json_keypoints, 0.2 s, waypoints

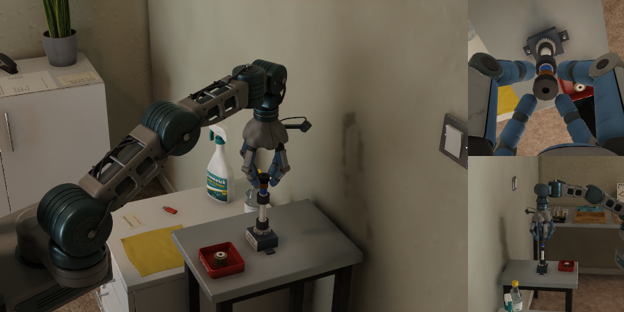R 553 -186 202, 0 0 -100, -100 -4 0, 40, tips 0 -29 157, 30 0 157, 0 29 157, -29 0 157. Base. Camera -509 -1151 1028, 62 63 -47, 71 -70 1
{"arm": {"points": [552.7, -185.9, 322.1, 582.3, -184.7, 202.0, 522.7, -187.2, 202.2], "thumb": [0.0, -29.4, 157.3], "index": [29.7, 0.0, 157.5], "middle": [0.0, 29.3, 157.5], "ring": [-29.3, 0.0, 157.2]}, "base": [0.0, 0.0, 0.000]}

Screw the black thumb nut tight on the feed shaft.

{"arm": {"points": [552.4, -185.9, 322.3, 580.9, -184.7, 202.2, 523.6, -187.2, 202.3], "thumb": [0.0, -24.3, 157.3], "index": [24.8, 0.0, 157.5], "middle": [0.0, 26.8, 157.5], "ring": [-24.5, 0.0, 157.2]}}
